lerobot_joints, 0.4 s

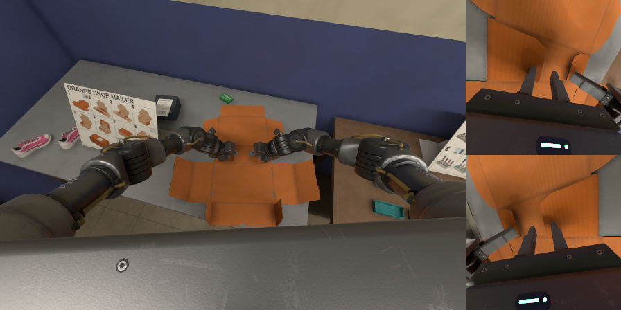R joints 46 24 -86 63 -28 -11 118, 558 -125 36, 29 44 -85, -6 -88 -47, 29. L joints 48 3 -86 43 -32 -8 112, 565 -23 36, 22 -47 -85, -6 -88 47, 30. Torso joints 945. Base. Camera 115 -4 843, 49 -2 -87, -5 -100 0
{"right_j1.pos": 46.0, "right_j2.pos": 23.7, "right_j3.pos": -86.3, "right_j4.pos": 63.1, "right_j5.pos": -27.7, "right_j6.pos": -10.5, "right_j7.pos": 117.5, "right_grip.pos": 27, "left_j1.pos": 48.3, "left_j2.pos": 2.9, "left_j3.pos": -86.4, "left_j4.pos": 43.5, "left_j5.pos": -31.7, "left_j6.pos": -8.2, "left_j7.pos": 112.4, "left_grip.pos": 27, "t1.pos": 945.5, "forward.pos": 0.0, "left.pos": 0.0, "turn_left.pos": 0.0}

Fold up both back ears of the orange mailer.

{"right_j1.pos": 51.1, "right_j2.pos": 28.9, "right_j3.pos": -87.5, "right_j4.pos": 75.5, "right_j5.pos": -34.0, "right_j6.pos": -17.8, "right_j7.pos": 124.6, "right_grip.pos": 41, "left_j1.pos": 52.6, "left_j2.pos": 8.9, "left_j3.pos": -86.6, "left_j4.pos": 59.3, "left_j5.pos": -38.4, "left_j6.pos": -17.6, "left_j7.pos": 120.8, "left_grip.pos": 41, "t1.pos": 944.8, "forward.pos": 0.0, "left.pos": 0.0, "turn_left.pos": 0.0}
